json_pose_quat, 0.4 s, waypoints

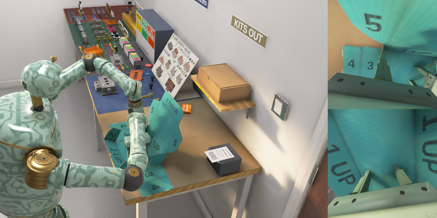R 502 -36 865, 0 0 -100, 100 2 0, 64. L 559 121 939, 15 -1 -99, -3 -100 0, 0. Base. Camera 189 -1134 1907, 30 77 -56, 94 -34 4
{"right": {"position": [0.502, -0.036, 0.865], "rotation": [0.001, 0.698, 0.716, 0.001], "gripper": 0.064}, "left": {"position": [0.559, 0.121, 0.939], "rotation": [0.003, 0.997, -0.015, 0.075], "gripper": 0.000}, "base": [0.000, 0.000, 0.000]}

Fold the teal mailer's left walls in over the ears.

{"right": {"position": [0.502, -0.037, 0.856], "rotation": [0.000, 0.702, 0.712, -0.003]}, "left": {"position": [0.557, 0.124, 0.924], "rotation": [0.000, 0.998, 0.007, 0.069]}, "base": [0.000, 0.000, -0.001]}
